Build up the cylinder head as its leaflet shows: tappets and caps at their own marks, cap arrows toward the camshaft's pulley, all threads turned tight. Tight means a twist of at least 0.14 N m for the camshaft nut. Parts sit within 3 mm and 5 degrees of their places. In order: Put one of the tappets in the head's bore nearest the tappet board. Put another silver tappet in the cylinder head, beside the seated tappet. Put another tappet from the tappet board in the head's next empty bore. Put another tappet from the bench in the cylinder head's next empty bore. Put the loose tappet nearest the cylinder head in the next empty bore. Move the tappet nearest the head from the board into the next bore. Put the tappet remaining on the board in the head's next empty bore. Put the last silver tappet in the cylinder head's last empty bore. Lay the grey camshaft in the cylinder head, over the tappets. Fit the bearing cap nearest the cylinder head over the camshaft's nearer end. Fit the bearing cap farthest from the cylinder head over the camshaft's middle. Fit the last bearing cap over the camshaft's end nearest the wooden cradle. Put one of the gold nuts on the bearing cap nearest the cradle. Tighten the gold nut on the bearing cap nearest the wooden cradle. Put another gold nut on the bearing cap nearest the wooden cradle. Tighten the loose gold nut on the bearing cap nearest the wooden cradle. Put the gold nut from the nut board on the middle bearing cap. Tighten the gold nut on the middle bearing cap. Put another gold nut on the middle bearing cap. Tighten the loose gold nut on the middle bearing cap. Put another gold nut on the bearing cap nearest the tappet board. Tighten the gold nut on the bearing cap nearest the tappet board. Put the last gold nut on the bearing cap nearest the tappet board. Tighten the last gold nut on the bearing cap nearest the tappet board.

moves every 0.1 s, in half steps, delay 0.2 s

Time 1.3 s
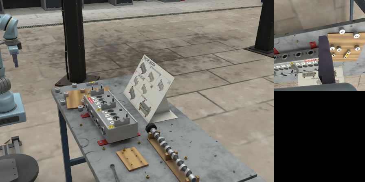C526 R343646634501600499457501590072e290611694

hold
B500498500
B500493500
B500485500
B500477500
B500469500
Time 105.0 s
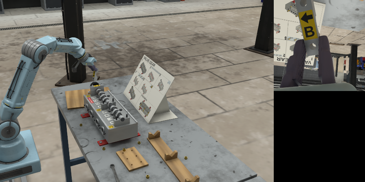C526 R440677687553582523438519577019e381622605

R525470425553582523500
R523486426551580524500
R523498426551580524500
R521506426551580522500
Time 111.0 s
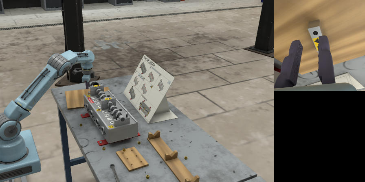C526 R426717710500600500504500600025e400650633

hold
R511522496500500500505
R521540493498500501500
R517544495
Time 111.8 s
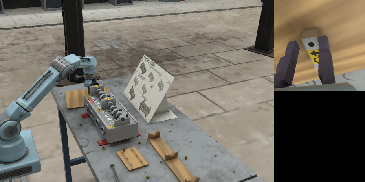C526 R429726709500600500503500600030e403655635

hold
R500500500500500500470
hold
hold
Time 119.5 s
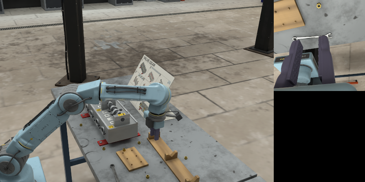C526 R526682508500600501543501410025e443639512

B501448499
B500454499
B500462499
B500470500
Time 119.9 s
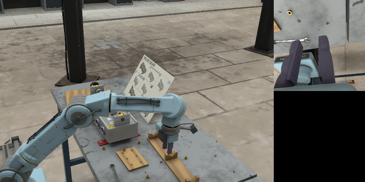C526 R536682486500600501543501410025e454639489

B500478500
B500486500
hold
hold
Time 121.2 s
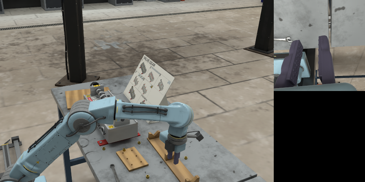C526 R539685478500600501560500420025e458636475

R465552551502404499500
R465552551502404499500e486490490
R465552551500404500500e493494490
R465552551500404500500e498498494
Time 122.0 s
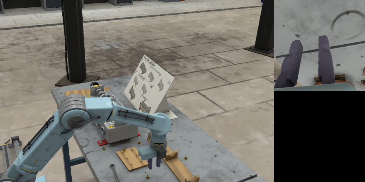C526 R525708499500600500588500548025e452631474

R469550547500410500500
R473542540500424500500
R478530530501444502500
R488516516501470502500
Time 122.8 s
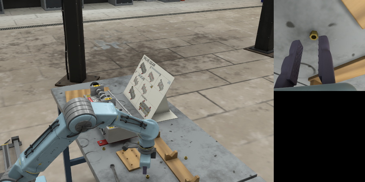C526 R515724514500600500508500600025e456634474

R519538492502470499500
R515544493502476499500
R505532496500490500500e519518492
R501518497e511510495
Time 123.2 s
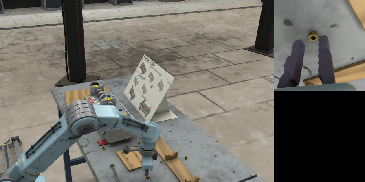C526 R517728513500600500497500600022e459637473

Re503504497
R498500501
hold
hold
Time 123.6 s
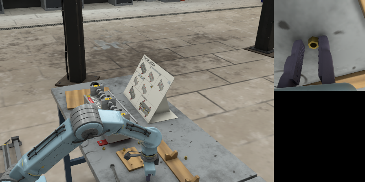C526 R518732513500600500493500600022e461640472

hold
R500500500500500500478
hold
hold
hold
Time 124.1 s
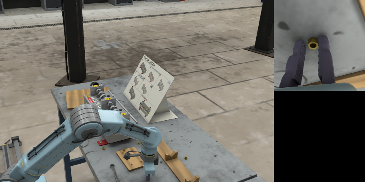C526 R518732513500600500493500600016e461640472

hold
hold
R503490503500498500500
R505470509500492500500
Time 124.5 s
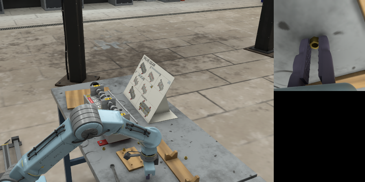C526 R518732513500600500493500600012e461640472

R511454528500476500500
R522448556500454500500
R523442581500434500500
R513434596500420500500
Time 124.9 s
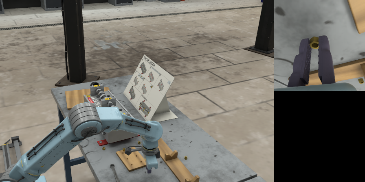C526 R519725517500600500480500598012e460639473

R499428597501414497500
R487426598502410499500e501504544
R471424595500408500500e497502545
R459426592500408500500
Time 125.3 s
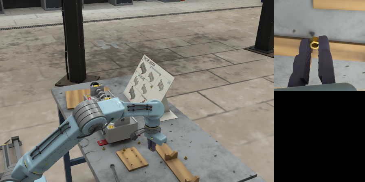C526 R521710537500600500427500569012e462641483

R447426586500410500500
R441426579500410500500
R432428571500410500500
R420432567500410500500
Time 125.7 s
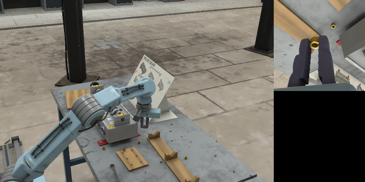C526 R511694557501600499400501507012e460640493

R412452553500410500500e471478513
R399476540501408502500e474476496
R405504523501422502500e477478486
R429524507501448502500e485484479
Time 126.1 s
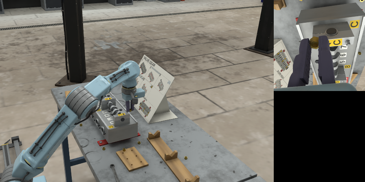C526 R493681570501600500419501442012e453636499

R458528498500470500500e495492483
R482514497
hold
hold
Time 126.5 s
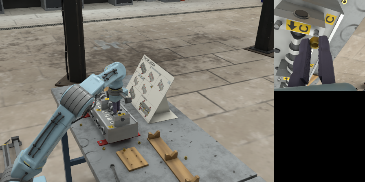C526 R479685571502600500444501417012e450632496

hold
R502508499
R504518501
R504522501
R500520500
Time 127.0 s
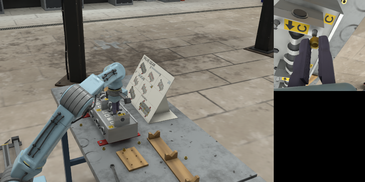C526 R479686571501600500443501418012e450632496

hold
R500504500
hold
hold
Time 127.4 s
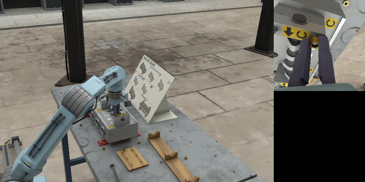C526 R480689572502600500443501418012e451633496

R500502500501516502500
R498502501501538504500
R499502503499568503500e477486513
R497502503498594501500
R497502505497604499500
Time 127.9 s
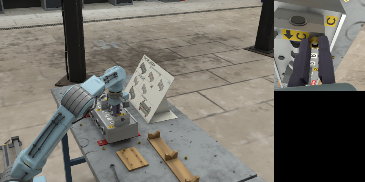C526 R479689572500600500428500430012e450632496

R499502504498604501500
R499502504498604501500
R502502506497606499500
R504502505497604499500
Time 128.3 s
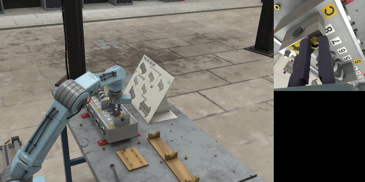C526 R479689573500600500400500501012e445629500

R504502505497604499500e490498514
R506502505499606498500
R505502503500606500500
R507502502498606501500
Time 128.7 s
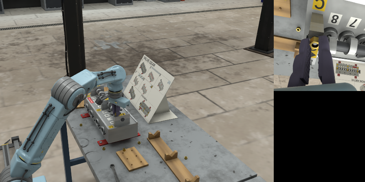C526 R479689574500600500430500571012e441628503

R507502502498606501500
R508502500499604498500
R508502498499604498500e490498509
R508502498497604499500
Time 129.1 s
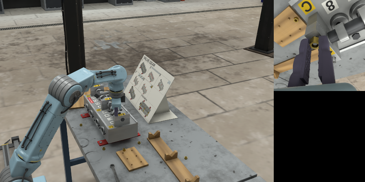C526 R480689575500600500502500600012e438627506

R507502496498606501500
R507502496497606499500
R506502494497606499500
R505502494499606498500
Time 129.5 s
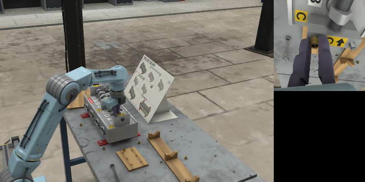C526 R481689574500600500572500569012e435626509

R504502492499604498500
R502502493499604498500e489496505
R502502493499604498500
R500502494500602500500
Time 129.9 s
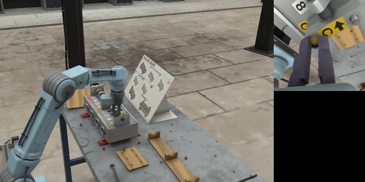C526 R482690573500600500600500496012e431625511

R500502494500580500500
R501502496497554499500
R501502497497528499500
hold
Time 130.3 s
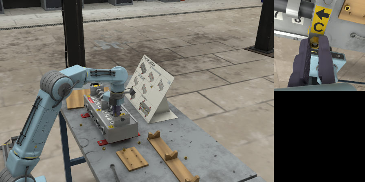C526 R481690572500600501576501435012e428625512

hold
R501502497500500500510
R501502497500500500508
R502500499
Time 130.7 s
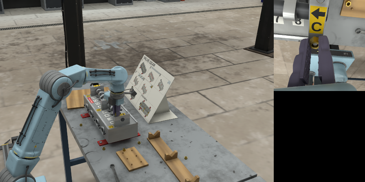C526 R481690572500600500571500430012e428625513

hold
R500500500500498500500
R502500499500484500500
R506500498500464500500
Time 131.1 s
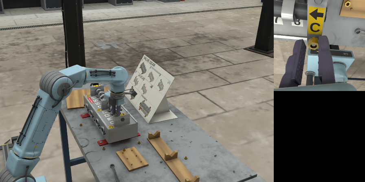C526 R482690572500600500571500429020e428625513

R506500500500436500500
R504500505500412500500
R503502510501396502500
R501502510501394502500e524508490
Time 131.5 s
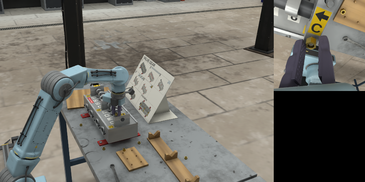C526 R483690572500600500591500459020e429625512

R499500509501392502500
R496498508500392500500
R495500510500390500500
R494502508501392502500
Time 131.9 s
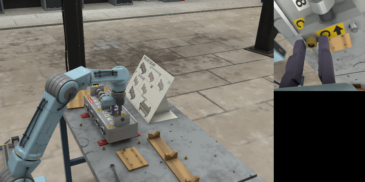C526 R483690574500600500593500538020e434626510

R493500504501392502500
R491500505503390501500
R490500503503390501500e518504484
R492500500500392500500e518504484
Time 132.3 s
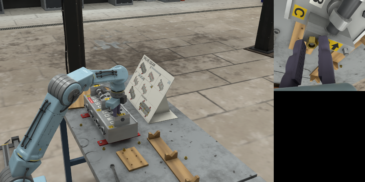C526 R481690575500600500536500593020e436627509

R491500497500392500500
R491500497500392500500
R492500494501390502500
R492500494501392502500
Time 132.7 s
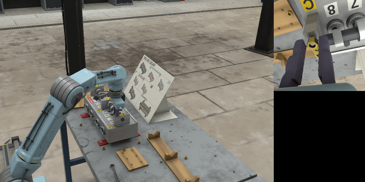C526 R479690575500600500456500590020e439628506

R496500493502396499500e517504480
R498500492502396499500
R499500490501398502500
R500500492501394502500
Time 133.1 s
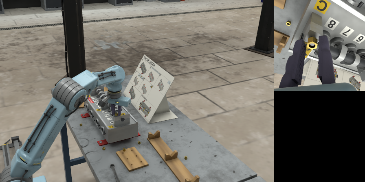C526 R478690574500600500405500530020e442628502

R501500491502396499500
R503500491502398499500
R504500492500398500500e524512484
R507502496501398502500
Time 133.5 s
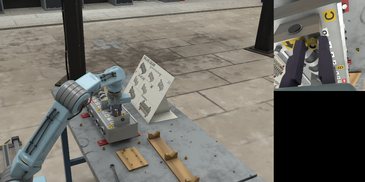C526 R478690572500600500411500454020e445629498

R508500498501408502500e529520487
R504498501500432500500e523518493
R505500503500458500500
hold
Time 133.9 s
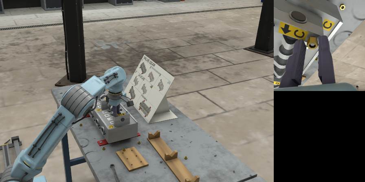C526 R480690571500600500463500407020e451632495

hold
hold
R500500500500500500480
hold
hold
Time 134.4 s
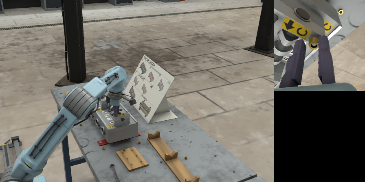C526 R480690571500600500474500403020e453634495

hold
hold
hold
R499500498500508500500
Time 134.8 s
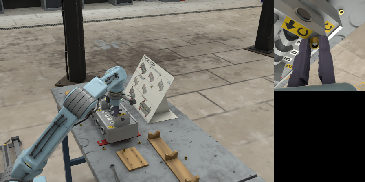C526 R480690571500600500475500403012e453634495

R498500501500524500500
R498500501500548500500e480486510
R496500501500578500500
R497500503498596501500
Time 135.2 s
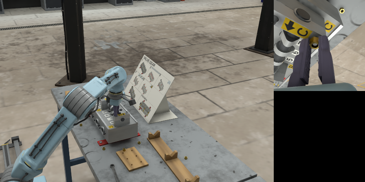C526 R480690571500600500467500406012e452634495

R497500503497604499500
R497500505497604499500
R499500504497604499500
R500500506497602499500
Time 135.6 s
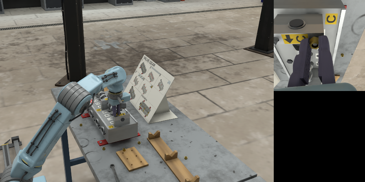C526 R479690572500600500416500446012e447630498

R502500506497602499500
R504500505499604498500
R504500505499606498500
R506500505498602501500e491498513
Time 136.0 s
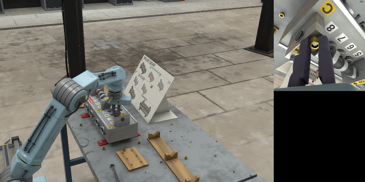C526 R479690573500600500402500521012e442628502

R505500503498604501500
R507500502497608499500
R507500502497610499500
R508500500499606498500
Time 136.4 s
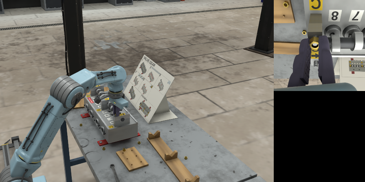C526 R479690574500600500446499584012e439627505

R508500498499610498500e490498509
R508500498497608499500
R507500496497608499500
R507500496497610499500
